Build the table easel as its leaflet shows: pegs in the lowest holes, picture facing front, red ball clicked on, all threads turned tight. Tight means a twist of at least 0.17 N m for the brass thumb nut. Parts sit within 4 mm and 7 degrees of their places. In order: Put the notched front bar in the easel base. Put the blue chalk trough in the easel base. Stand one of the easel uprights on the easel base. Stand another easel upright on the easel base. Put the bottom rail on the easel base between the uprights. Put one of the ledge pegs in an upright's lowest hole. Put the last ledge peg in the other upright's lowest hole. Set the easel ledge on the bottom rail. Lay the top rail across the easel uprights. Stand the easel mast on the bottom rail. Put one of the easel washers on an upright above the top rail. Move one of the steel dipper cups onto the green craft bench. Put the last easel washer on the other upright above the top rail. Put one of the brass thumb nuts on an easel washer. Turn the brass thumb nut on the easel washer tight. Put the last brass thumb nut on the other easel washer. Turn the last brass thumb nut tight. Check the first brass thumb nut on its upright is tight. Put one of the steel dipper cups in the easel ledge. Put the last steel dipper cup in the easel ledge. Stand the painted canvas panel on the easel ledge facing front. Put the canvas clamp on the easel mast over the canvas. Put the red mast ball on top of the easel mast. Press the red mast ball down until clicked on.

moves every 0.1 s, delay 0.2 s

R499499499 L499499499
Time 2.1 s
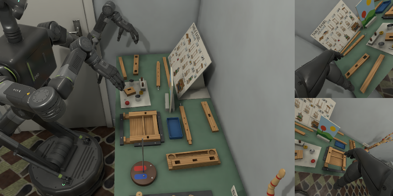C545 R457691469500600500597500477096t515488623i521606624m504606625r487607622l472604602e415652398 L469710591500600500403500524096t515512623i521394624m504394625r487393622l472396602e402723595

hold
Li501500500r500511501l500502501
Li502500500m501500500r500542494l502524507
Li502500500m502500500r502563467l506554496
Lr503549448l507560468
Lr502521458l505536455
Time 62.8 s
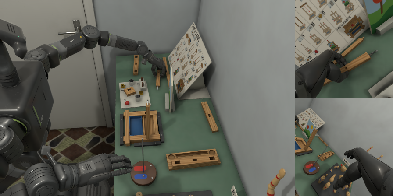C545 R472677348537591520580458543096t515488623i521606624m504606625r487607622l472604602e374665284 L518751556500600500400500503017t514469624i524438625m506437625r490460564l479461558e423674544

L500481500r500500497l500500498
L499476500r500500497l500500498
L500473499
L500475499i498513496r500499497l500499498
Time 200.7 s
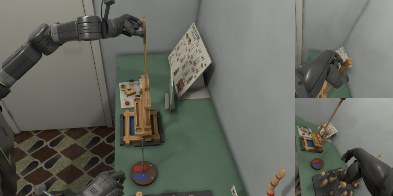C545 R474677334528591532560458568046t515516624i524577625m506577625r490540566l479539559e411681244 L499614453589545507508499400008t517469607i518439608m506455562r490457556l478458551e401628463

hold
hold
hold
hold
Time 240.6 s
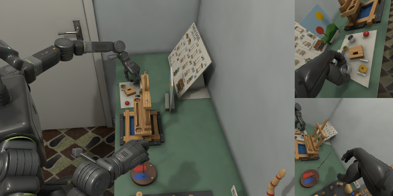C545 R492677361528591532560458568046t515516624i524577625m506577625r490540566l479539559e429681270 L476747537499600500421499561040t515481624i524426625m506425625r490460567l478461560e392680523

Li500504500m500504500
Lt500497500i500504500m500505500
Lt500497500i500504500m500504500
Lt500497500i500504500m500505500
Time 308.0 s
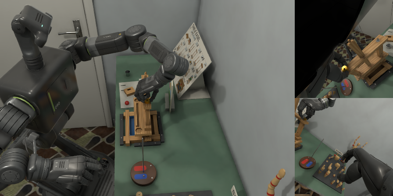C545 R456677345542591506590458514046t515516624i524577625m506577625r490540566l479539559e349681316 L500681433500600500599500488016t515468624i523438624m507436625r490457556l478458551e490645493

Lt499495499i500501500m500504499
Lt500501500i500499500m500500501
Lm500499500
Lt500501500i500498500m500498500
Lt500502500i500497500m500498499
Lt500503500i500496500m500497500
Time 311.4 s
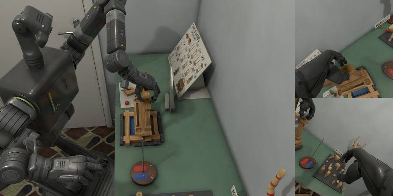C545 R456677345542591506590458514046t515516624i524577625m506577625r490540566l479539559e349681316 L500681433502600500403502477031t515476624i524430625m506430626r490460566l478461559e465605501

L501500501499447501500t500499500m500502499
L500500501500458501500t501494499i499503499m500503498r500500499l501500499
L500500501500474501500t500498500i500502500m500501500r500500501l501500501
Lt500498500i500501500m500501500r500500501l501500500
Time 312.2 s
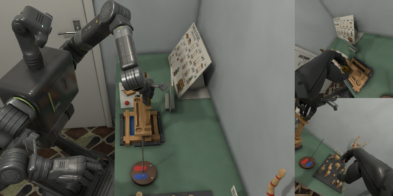C545 R456677345542591506590458514046t515516624i524577625m506577625r490540566l479539559e349681316 L500682433501600500470500405023t515471624i524433625m506434625r490460566l479461559e469612480

Lt501488497i499507498m500506498r500500497
Lt501489497r500500497l501500497
Li500505499m500506498r500500497
Lr500500497l501499498
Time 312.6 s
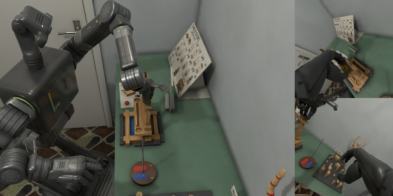C545 R456677345542591506590458514046t515516624i524577625m506577625r490540566l479539559e349681316 L500682433501600500469500405018t515469623i523436624m506435624r490460563l479461558e469612480

L500499501500508500500r500500497l500500498
L500499501500520500500t500490497i499505499l500500498
L500499502500536500500t500489497r500499497l500500498e497491522
L500499502500549500500
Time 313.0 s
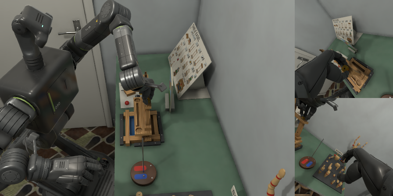C545 R456677345542591506590458514046t515516624i524577625m506577625r490540566l479539559e349681316 L500682432501600500463501407018t516469623i524436624m506436624r490460559l479460555e469612480

L499499502500558500500l500499498e500493544
L499499502500560500500
L499499502500561500500r499499499
L499500502501561500500e507515560
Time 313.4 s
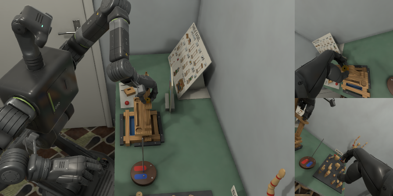C545 R456677345542591506590458514046t515516624i524577625m506577625r490540566l479539559e349681316 L500682433501600500414500449018t516468623i524436625m506436624r490459557l479460552e469609492

L500500502501561500500r500499499l500499499
L500499501500561500500
L500500502500557500500e508534549
L501500502500553500500
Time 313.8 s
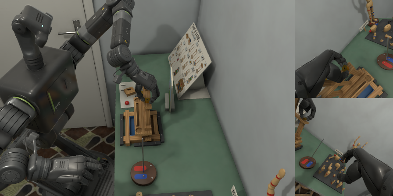C545 R456677345542591506590458514046t515516624i524577625m506577625r490540566l479539559e349681316 L500682433501600501404500529017t516468623i524436625m506436624r490458556l478459551e472614515

L501499502500550500500
L501499501500549501500e516545520
L502499501500548501500e522554508
L502500502500551500500e526561496
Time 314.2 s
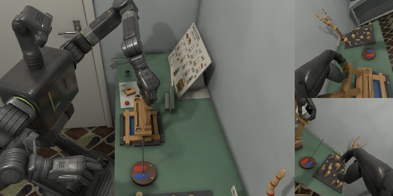C545 R456677345542591506590458514046t515516624i524577625m506577625r490540566l479539559e349681316 L499682433501600501447500585018t516468623i524436625m506436624r490458556l478458551e475628531

L502500502500554500500e524553485
L501500502500558500500
L501500501501561500500
L501500501501562500500
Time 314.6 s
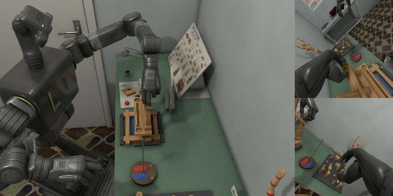C545 R456677345542591506590458514046t515516624i524577625m506577625r490540566l479539559e349681316 L500682434501600500513500599018t516468623i524436625m506436624r490458556l478458551e484649531

L500500500501562500500e514503445
L500500500501562500500e509496443
L501500500501562499500t498489497i499506499m500506499r499499500e504490443
L501499501501554499500e500483450
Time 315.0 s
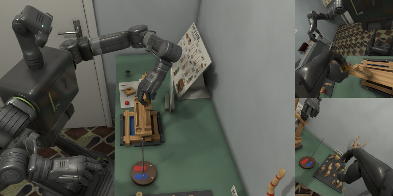C545 R456677345542591506590458514046t515516624i524577625m506577625r490540566l479539559e349681316 L500682434500600500581500558017t516468623i524436625m506436624r490458556l478458551e491656514

Re499500500 L500499501501544499500e494472463
L500500502501527499500e493471479
L500500502501513499500
hold
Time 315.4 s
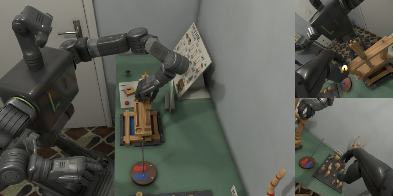C545 R456677345542591506590458514046t515516624i524577625m506577625r490540566l479539559e349681316 L500682433500600499600500495017t515469624i523437625m506436625r490457556l478458551e491649495

hold
hold
hold
Lt500489497i500504499m500505498
Lt500495499i500502499m500502499
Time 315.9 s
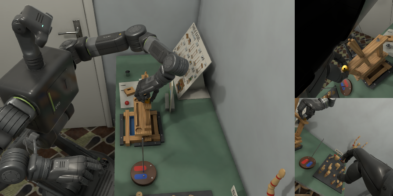C545 R456677345542591506590458514046t515516624i524577625m506577625r490540566l479539559e349681316 L501682434501600500599499488017t515469624i523437625m506436625r490457556l478458551e490645493

Lt500501500i500499500m500499500
Lt500501500
Lt500502500i500498500m500498500
Lt500502500i500498500m500498500
Lt500503500i500496500m500496500
Lt500503500r500501502l500501501
Lt500503500i500497500r500502504l500501504
Lr500501503l500501503
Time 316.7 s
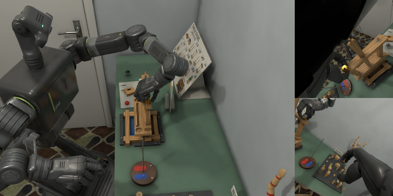C545 R456677345542591506590458514046t515516624i524577625m506577625r490540566l479539559e349681316 L501682433501600500599499488025t515473624i524433625m506432625r490457556l478458551e490645493

Lr500501506l501501505
L500499501499491500500
L500499502499479500500t500501500r500501505l500500503
L499499503499463500500r500500502l500500502e500497533
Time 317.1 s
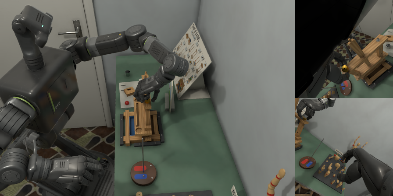C545 R456677345542591506590458514046t515516624i524577625m506577625r490540566l479539559e349681316 L501682434501600500599499488030t515475624i524431625m506430625r490459561l478460555e490645493

L499499503499450500500r500500502
L498499503499442500500e492493556
L498499502499439500500
L498498501499439500500l501500501e482486554
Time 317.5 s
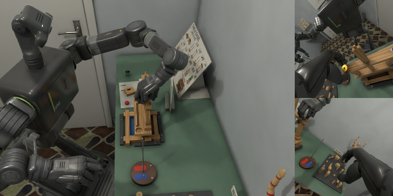C545 R456677345542591506590458514046t515516624i524577625m506577625r490540566l479539559e349680316 L501682434501600500595499531030t514476624i524431625m506430625r490460565l478460559e490645504

L498498500498439500500
L498499500498442500500e475474539
L498499500498446500500
L499498500498449500500
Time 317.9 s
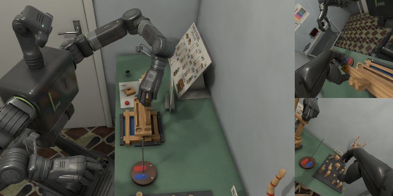C545 R456677345542591506590458514046t515516624i524577625m506577625r490540566l479539559e349681316 L500682434501600501542498591030t514476624i524431625m506430625r490460566l479460559e484640525

L499499500499452500500e471454503
L499499500499454500500
L499499500499454500500
L500499499499455500500e469450469
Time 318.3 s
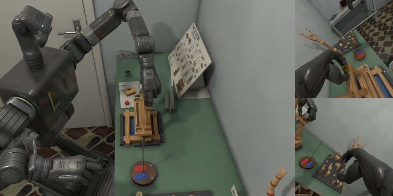C545 R456677345542591506590458514046t515516624i524577625m506577625r490540566l479539559e349681316 L500682434501600500474500596030t514476624i524431625m506430625r490460566l479460560e474627532

L501499500500455500500e474458463
L501499500500450500500e489475462
L501500500499445500500e507495464
L502499499498441499500e516504458
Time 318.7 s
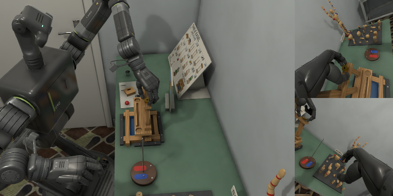C545 R456677345542591506590458514046t515516624i524577625m506577625r490540566l479539559e349681316 L499682433501600500423500564030t514476624i524431625m506430625r490460566l479460560e462607521

L502500500499440500500
L501499499499439500500e508502445
L500500499499439500500e515513449
L500500500499439501500
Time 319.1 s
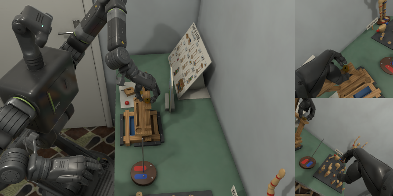C545 R456677345542591506590458514046t515516624i524577625m506577625r490540566l479539559e349681316 L500682433501600500400501493030t514476624i524431625m506430625r490460566l479460560e465606506

L501501502499440502500t501500500i500501500m500501500
L501500502500448501500t501499500
L500500501500458501500t501494499i500502499m500503499r500500498l500500499
L500500501500474500500t500498500i500502500m500502500r501500500l500501500
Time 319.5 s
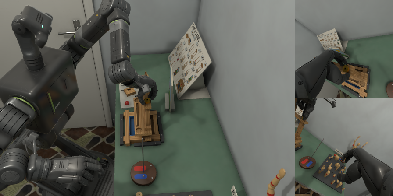C545 R456677345542591506590458514046t515516624i524577625m506577625r490540566l479539559e349681316 L500682433501600499437500422030t515476624i524431625m506430625r490460566l479460560e469610487

L500500501t500497500m500502500
Lt499502501i500498501m500500501r500500501
Lt500499500i500499500m500501500
Lt500494499i500503499m500503499r499500498l500499498
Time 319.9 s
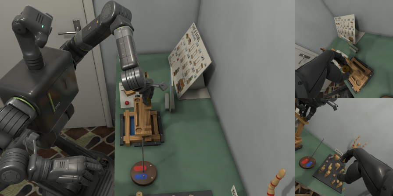C545 R456677345542591506590458514046t515516624i524577625m506577625r490540566l479539559e349681316 L500682433501600500472501404025t515473624i524433625m506433625r491460566l479461559e470613480

Lt500497500i500504500m500504500r499500500l500499500
Lt500497501m500504501r500500501
Lt500503501i500503501m500501501
Li500504500m500498500
